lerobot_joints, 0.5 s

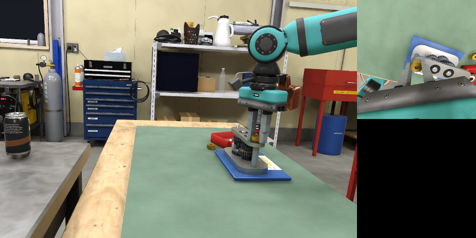R joints 48 2 102 0 76 120, 466 -457 922, 0 0 -100, 20 -98 0, 25. Camera 951 54 1098, -44 -87 -21, -90 44 5
{"j1.pos": 48.5, "j2.pos": 1.8, "j3.pos": 101.8, "j4.pos": 0.1, "j5.pos": 76.4, "j6.pos": 120.0, "grip.pos": 23}

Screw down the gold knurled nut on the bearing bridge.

{"j1.pos": 48.5, "j2.pos": 1.6, "j3.pos": 102.0, "j4.pos": 0.0, "j5.pos": 76.0, "j6.pos": 128.7, "grip.pos": 0}
